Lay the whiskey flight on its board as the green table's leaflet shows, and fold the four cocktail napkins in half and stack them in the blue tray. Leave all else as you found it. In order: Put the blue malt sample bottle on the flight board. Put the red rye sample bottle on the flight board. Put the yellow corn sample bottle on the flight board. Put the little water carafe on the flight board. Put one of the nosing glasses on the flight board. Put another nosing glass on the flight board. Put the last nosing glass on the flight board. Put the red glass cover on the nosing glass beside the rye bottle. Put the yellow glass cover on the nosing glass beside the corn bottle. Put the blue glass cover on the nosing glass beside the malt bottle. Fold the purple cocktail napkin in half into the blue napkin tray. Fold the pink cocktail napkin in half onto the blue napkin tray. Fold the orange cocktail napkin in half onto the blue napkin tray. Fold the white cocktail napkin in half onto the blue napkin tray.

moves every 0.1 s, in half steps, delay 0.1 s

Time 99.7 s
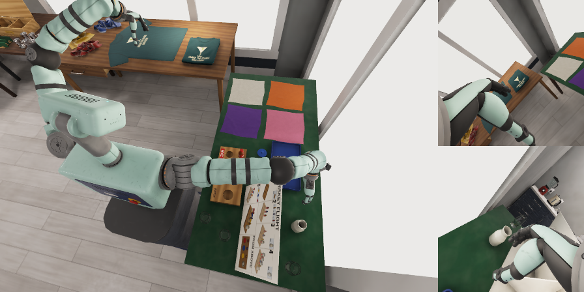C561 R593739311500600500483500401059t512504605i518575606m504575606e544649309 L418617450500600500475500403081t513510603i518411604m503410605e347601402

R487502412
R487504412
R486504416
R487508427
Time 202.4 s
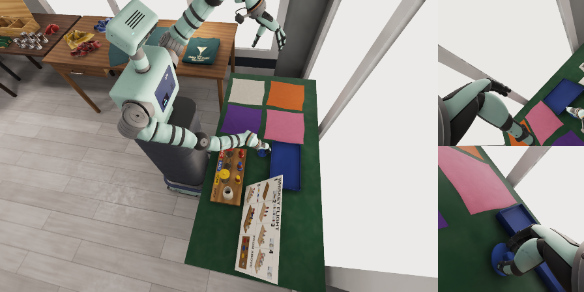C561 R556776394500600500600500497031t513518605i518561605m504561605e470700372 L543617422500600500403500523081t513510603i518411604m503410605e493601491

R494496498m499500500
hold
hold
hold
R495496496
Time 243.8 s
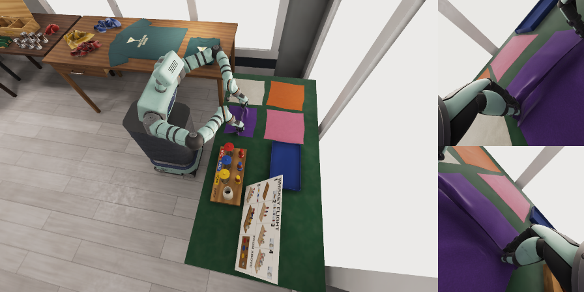C561 R522777436500600500597500475000t513532605i517544606m505544606e459714380 L532775484502600499403502525000t513466606i518458605m503458607e487719561

Lt501485495i499509497
hold
hold
L496496500
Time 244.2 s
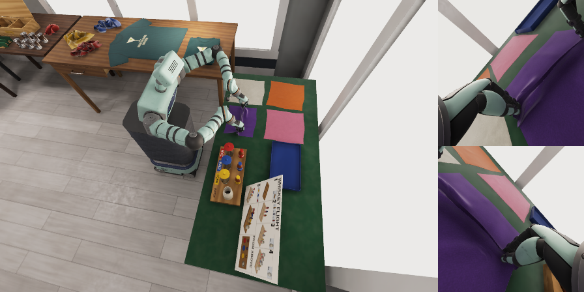C561 R522777436500600500597500475000t513532605i517544606m505544606e459714380 L532775484502600499403502525000t513465606i519460605m503459607e487719561

hold
L498496499
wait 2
L496496500
L493496501t501492497i499501499m500501498
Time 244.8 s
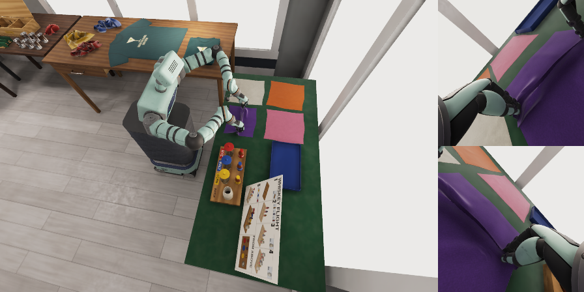C561 R522777436500600500597500475000t513532605i517544606m505544606e459714380 L532775484502600499403502525000t513465606i519460605m503459607e487718561

L493496501t500511501i500486503m500483501
L493498501t500524500i501468502m500472500
Lt501527500i500469501m501471500
L494496500t500524498i499477498m501483498
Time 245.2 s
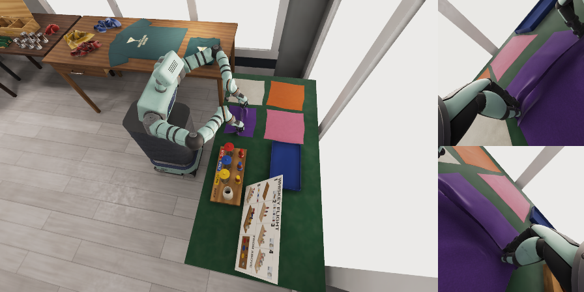C561 R522777436500600500597500475000t513532605i517544606m505544606e459714380 L531775484502600499403502525025t513478606i520442608m503440607e487718562

L493496501i498488497m500489498
L493496501
L493498501
L494496500i500499500m500499500
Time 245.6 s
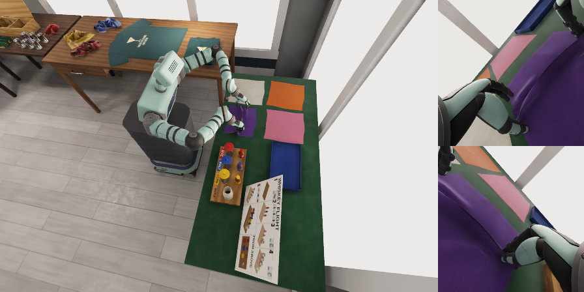C561 R522777436500600500597500475000t513532605i517544606m505544606e459714380 L530774484502600499403502525059t513496604i518425605m503425605e486718562

L494496500
L494496500
L493498501
L493498501
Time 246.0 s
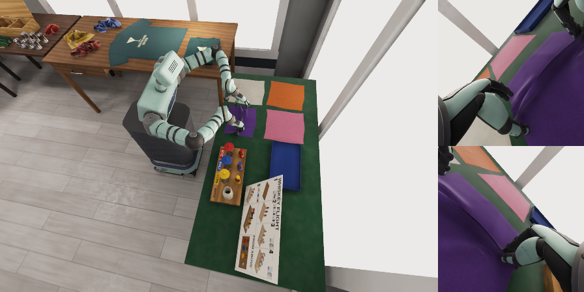C561 R522777436500600500597500475000t513532605i517544606m505544606e459714380 L529774484502600499403502525061t513497604i518424605m503424605e486718562

L493496501
L493496501
L494496500
L494498500
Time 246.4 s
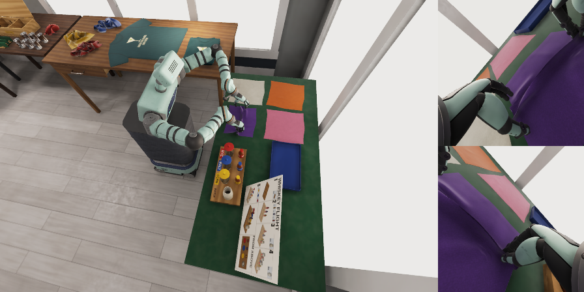C561 R522777436500600500597500475000t513532605i517544606m505544606e459714380 L528774484502600499403502525061t513497604i518424605m503424605e486718563

L493498501
L493496501
hold
hold
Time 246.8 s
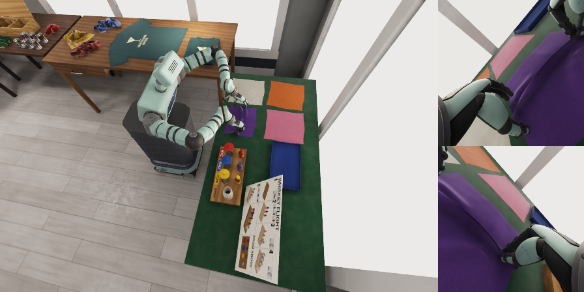C561 R522777436500600500597500475000t513532605i517544606m505544606e459714380 L527775485502600499403502525061t513497604i518424605m503424605e486718563

L499496502
L500496506
L501494509
L500492511
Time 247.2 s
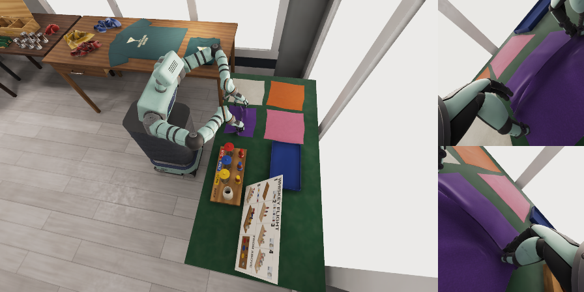C561 R522777436500600500597500475000t513532605i517544606m505544606e459714380 L527774486502600499403502525061t513497604i518424605m503424605e485718564

L499494513
L499494513
L502492512
L502492512
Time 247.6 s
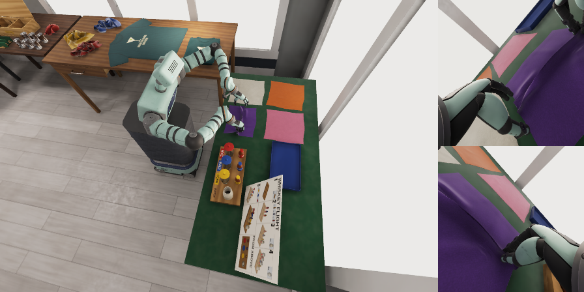C561 R522777436500600500597500475000t513532605i517544606m505544606e459714380 L528773489502600499403502525061t513497604i518424605m503424605e484717567

L501494513
L500494511
L499494508
L500494506
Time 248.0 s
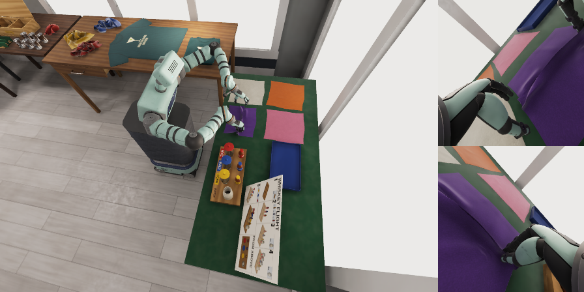C561 R522777436500600500597500475000t513532605i517544606m505544606e459714380 L528773491502600499403502525061t513497604i518424605m503424605e483717569

hold
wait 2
Rt502521491i499486494m499495496
Rt501504498i500503500m499508500
Rt500483499i501520500m498519500
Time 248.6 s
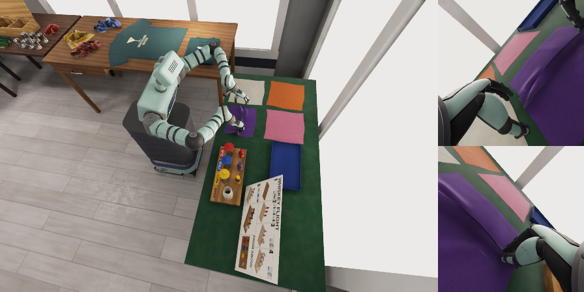C561 R522777436500600500597500475000t512532605i516544606m505546606e459714380 L528773491502600499403502525061t513497604i518424605m503424605e483717569

Rt500475499i501525500m499522500
Ri501520499
Ri500512499m500511499
Rt500495500
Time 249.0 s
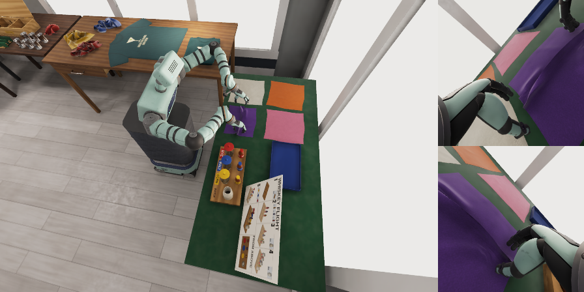C561 R522777436500600500597500475046t512509604i518568605m504567605e459714380 L528773491502600499403502525061t513497604i518424605m503424605e483717569

hold
hold
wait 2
R498494499
hold
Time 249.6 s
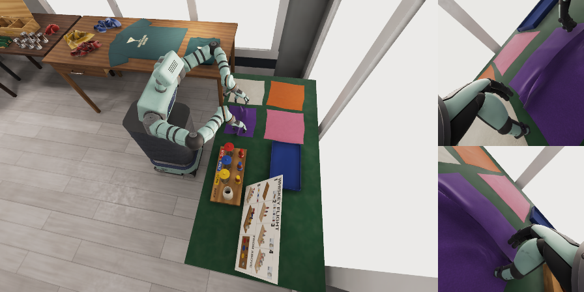C561 R522777436500600500597500475050t512507605i518570605m504571605e459713380 L528773491502600499403502525061t513497604i518424605m503424605e483717569

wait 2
R496496500
hold
R498494499
hold
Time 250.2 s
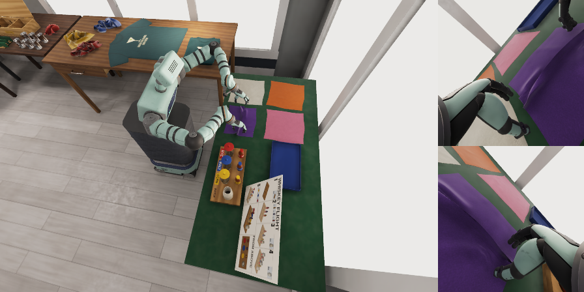C561 R522777436500600500597500475050t512507605i518570605m504571605e459713380 L528773491502600499403502525061t513497604i518424605m503424605e483717569

hold
R497494501
R497492501
R498490499
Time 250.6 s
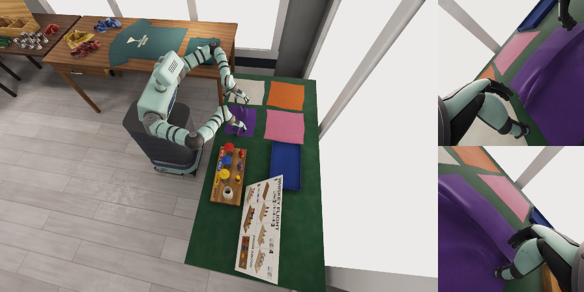C561 R522776436500600500597500475050t512507605i518570605m504571605e459713380 L528773491502600499403502525061t513497604i518424605m503424605e483717569

R498486499
R498484499
R496484498
R496486498
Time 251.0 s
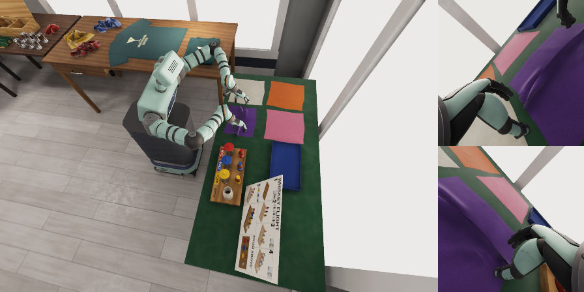C561 R522774436500600500597500475050t512507605i518570605m504571605e459711380 L528773491502600499403502525061t513497604i518424605m503424605e483717569

R498490499
R498492499
hold
R497496501
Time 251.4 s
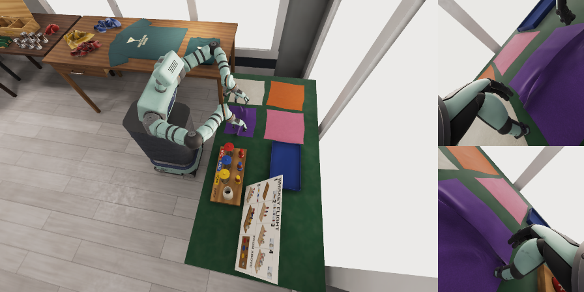C561 R522772435500600500597500475050t512507605i518570605m504571605e459711380 L528773491502600499403502525061t513497604i518424605m503424605e483717569

hold
hold
R505498498 L505498493499500502500t500499500i500501500m500501500
R517498496501498503500 L516498487501498503500t500497500i500503500m500503500
R533502494501494507500 L532498476500496504500t500495500m500501500
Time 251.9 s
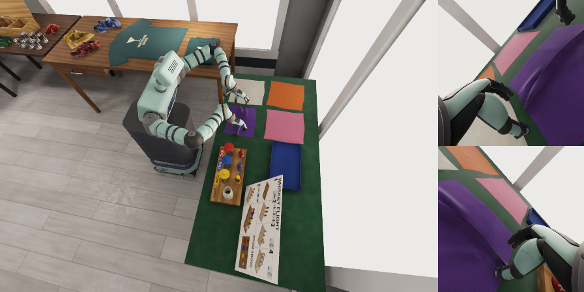C561 R523772435500600500597500475050t512507605i518570605m504571605e459712380 L529773490501600499403501525060t513497604i518425605m503425605e484717567

R542504492501492507500 L543498466501496507500t500497500m500502500
R542506492502494505500 L549500462503494508500t500497500i500502500
R535506493502496505500 L548500464501494507500t500493500i500505500m500503500
R521508496 L533504473500496504500t500499500i500501500m500501500
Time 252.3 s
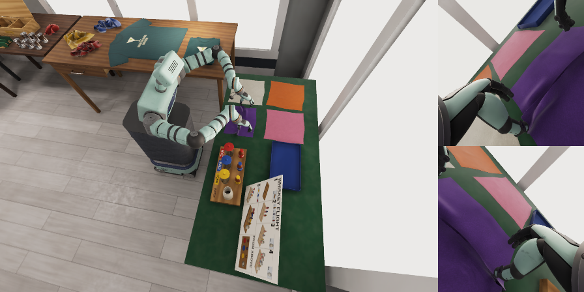C561 R532774434494600501598506479050t512507605i518570605m504571605e462716383 L539773483494600501402494521053t513493604i518428605m503427605e489719555

R507512499500498500500 L517510485t500495500i500503500m500502500e511508470
R500510500 L509514495t500502500i500499500
R498508499 L503512499
R498506499 L500510500i500499500
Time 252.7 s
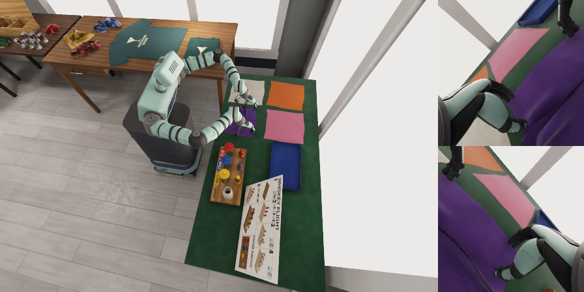C561 R534777434493600501598507481050t512507605i518570605m504571605e463717384 L544776481493600501402493520047t513489604i518430605m503429605e490720552

R498504499 L498506499
R498502499 L498502499
L497500501
R497498501
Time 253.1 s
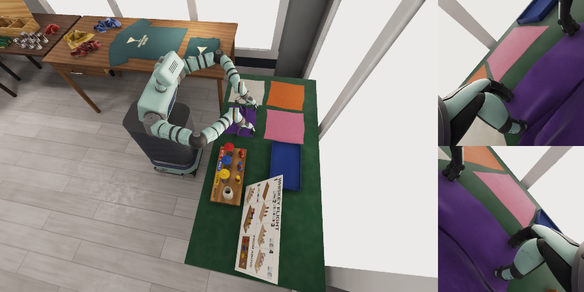C561 R534778434493600501598507481050t512507605i518570605m504571605e463718384 L544778480493600501402493520050t513492604i518429605m503429605e490721552

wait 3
R498498499 L498500499
hold
hold
R497500501
Ri500501500
R500500500 L500500500
R503500499i501501500 L503500499
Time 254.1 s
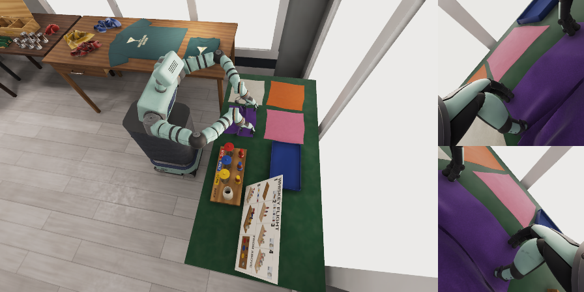C561 R534778434493600501598507480050t512507605i517570605m504571605e463719384 L544778480494600501402494520050t513492604i518429605m503430605e491721552

R510500498 L507500499
R514500497m500500501 L512500497m501498500
R515500495 L517500496
R515500495 L517500496
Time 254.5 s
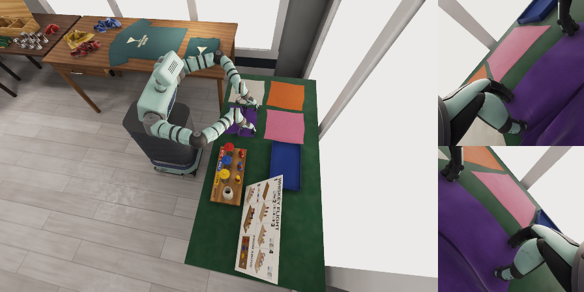C561 R537778433493600501598507481049t512507605i518569605m504569605e464720385 L546778480493600501402493520049t513492604i518430605m504431605e491722550

R517500496i500503500m499502501 L517500496m500497500
R517500496m499503500 L517500496i500498500m500497501
R515500495m499504500 L516500498m499498501
R515500495 L516500498
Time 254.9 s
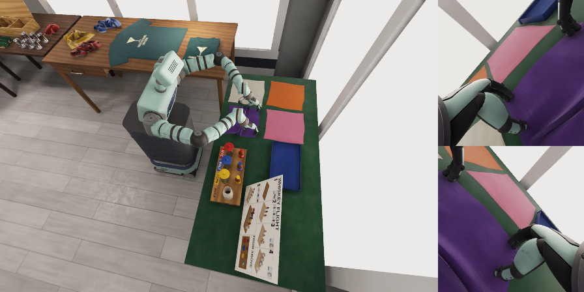C561 R541778432493600501598507481050t512507605i518571605m503569605e465721388 L550778479493600501402493520049t513492604i518430605m504429605e492723547

R517500496 L517500496
R517500496m500503501 L517500496
R515500495i500501500 L517500496m500497501
R515500495 L517500496m500496501
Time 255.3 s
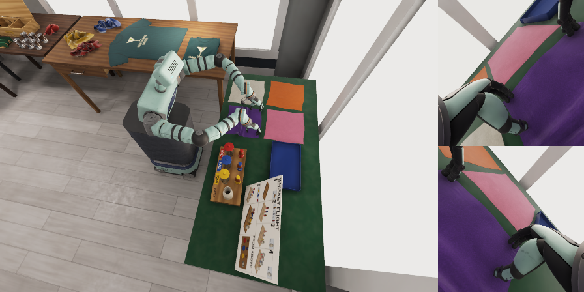C561 R545778432493600501598507481051t512507605i518571605m503571605e466722390 L554778478493600501402493520049t513492604i518429605m503431605e492724544

R517500496 L516500498
R515500495i500499500 L514500497
R510500498 L510500498
R507500499 L507500499i500501500m500496501
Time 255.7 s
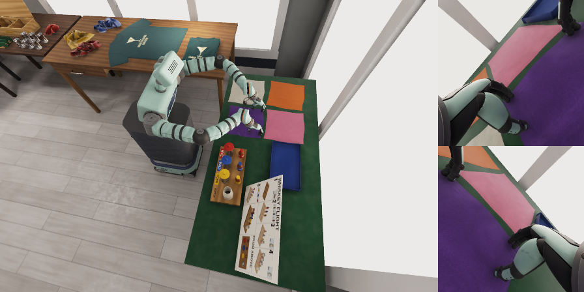C561 R548778431493600501598507481051t512507605i518571605m503570605e467723392 L558778478493600501402493520050t513492604i518429605m503430605e493725542

Rm501503500 Lm500495501
hold
Rm501504500
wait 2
R497498501m500502501 L498498499m500495500
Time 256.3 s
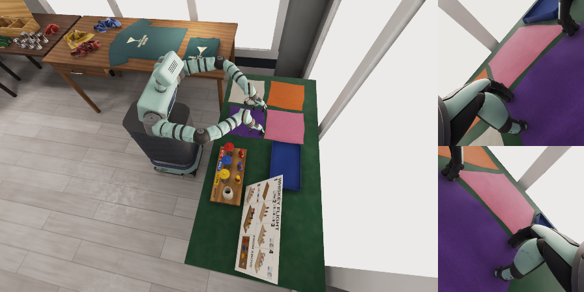C561 R549778431493600501598507480051t512507605i518570605m504572605e467723393 L558778478494600501402494520050t513492604i518430605m503430605e493725542

R497494501 L498496499
R498488499m499501501 L497490501
R496484500 L495484502i500499500
R481484503499500497500m500498500e496488494 L483484504501500498500m500502500
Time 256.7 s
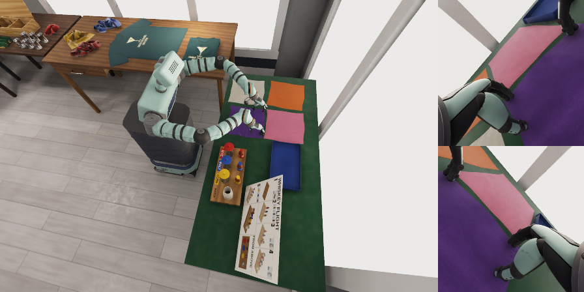C561 R549777430493600501598507480052t512507605i518570605m504573606e467723393 L559777477493600501402493520052t513492604i518430605m503425605e493725542

R467486506500500496500i500501500m500499499e489486480 L469486506500498496500t500501500m500503500
R456490507499500493500m500499499e486486472 L456488507499498493500
R449494507499500491500t500499500 L448492511499500493500t500501500i500499500
R447494508499498491500i500501500 L447496512499500493500t500501500
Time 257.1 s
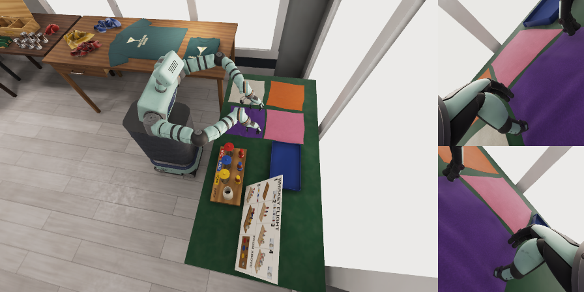C561 R541775432499600501598501481052t512507605i518571605m503572605e463718386 L550775479498600500402498519052t513492604i518429605m503428605e491721549

R447496508499498493500 L448496511499498493500t500501500
R456498507498500495500 L455498509499498493500
R465502505500500496500 L465502507500500496500
R477506503 L477506503
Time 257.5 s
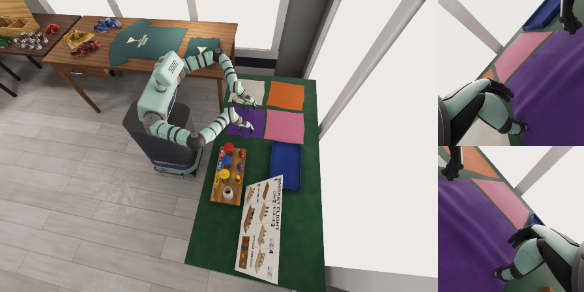C561 R532775433504600500598496481052t512507605i518572605m503572605e461716381 L541775481504600499402504519052t513493604i518428605m503428605e489720555

R486508503 L486508503
R491506501 L493506501
R493504501 L495502502500500500500
L496500500
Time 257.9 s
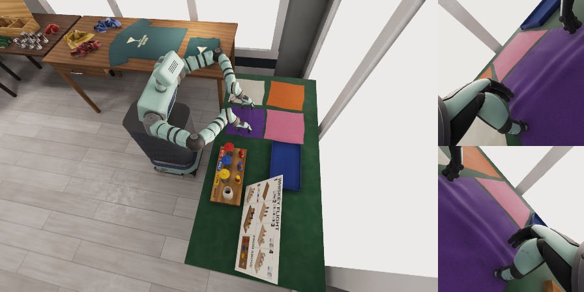C561 R529777434504600500598496481052t512507605i518572605m503572605e460717379 L539777482504600499402504519053t513493604i518428605m503428605e489721556

hold
hold
R499498497 L499498497
R500500496 L498498495
R500500496498500499500 L498500495e503502493
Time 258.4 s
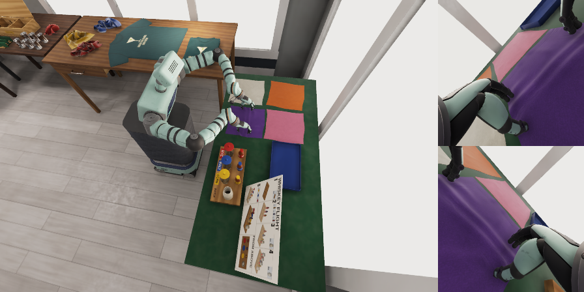C561 R529777434504600500598496482052t512507605i518572605m503572605e460717379 L539778481504600499402504519053t513493604i518428605m503428605e489721556

R500502496 L499500497e502502494
R498502499 L498502499e502504496
R498500499 L498502499e502506496
R497500501 L498502499e502506496
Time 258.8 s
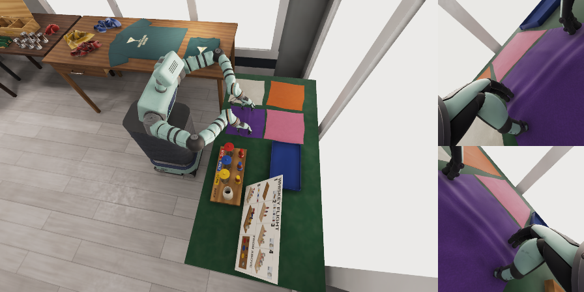C561 R530779433504600499598495482052t512507605i518572605m503572605e460718379 L539779481504600499402504519053t513493604i518428605m503428605e489721555

R497502501 Le502504496
L497500501
Rt501499500
hold
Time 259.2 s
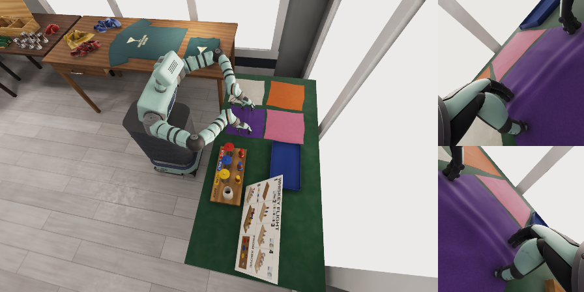C561 R530779433504600499598496482052t512507605i518572605m503572605e460718379 L539779481503600499402504519052t513493604i518428605m503428605e489721555

Lt500501500
Rt501501500i500498500m500498500 L498500499499500497500t500499500i500502500m500502500
R501502498t501504500i500497500 L501500498t500495500i500503500
R503502499t501502500i500498500 L503500499t500497500m500502500
R505502498t501503500i500498500 L504502500t501496500
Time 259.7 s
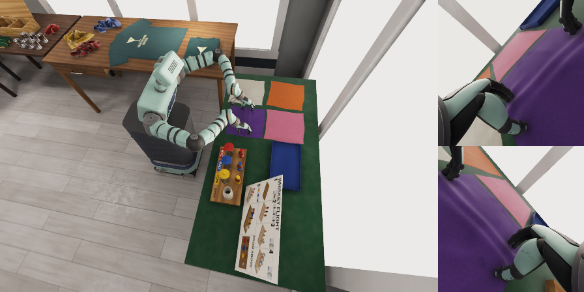C561 R530779433504600499598496482051t512507604i518570605m503570605e460718380 L539779480504600499402504519050t512492604i518431605m503430605e489721555

R505502498t501509500i500496500m500498500 L504502500t501491500i500505500m500503500
R505502498t501506500m500496500 L504502500t501494500i500504500m500504500
R505502498i500495500m500495500 L507502499m500502499
R505502498t500505500m500495500 L507502499t500498500i500502500m500502500
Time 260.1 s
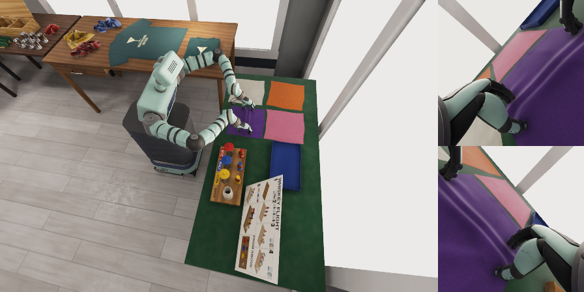C561 R531779433504600499598496482045t512508604i518566605m503566605e460718380 L540779480504600499402504519045t512491604i518435605m503433605e490722555

R505502498i500496500m500495500 L505502498t500495500i500504500m500505500
R504502500i500497500 L504502500
R504502500t500508500i500496500m500496500 L504502500t501499500i500505500m500505500
R505502498t501503500i500499500m500499500 L506502500t501497500i500501500m500501500
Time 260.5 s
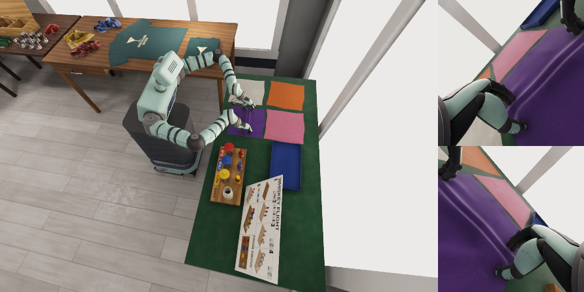C561 R532779433504600499598496481039t512509605i518561605m503561605e461718380 L541779480504600499402504519041t512492604i518439605m504438605e490722554

Rt501508499i500496499m500498499 L506502500t501491500i500503500m500501500
R503502499t501505500i500499500m500499500 L503502499t500493500i500501500m500502500
Rt501506500 Lt500497500m500501500
Rt500506500 Lt501492499i500505499m500503499
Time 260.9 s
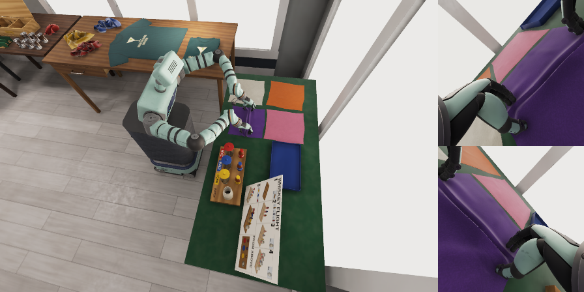C561 R533779432504600499598496482035t512512604i518559605m503560605e461719381 L542779480504600499402504519038t512491604i518441605m504439605e490722554

Lt502485498i500509498m500505498
Rt500506500 Lt502481497i500510497m500506498
Rt501503500i500499500 Lt501483498i500508498m500506499
Rt501509499i500495499m500497499 Lt501488498i500506499m500505500
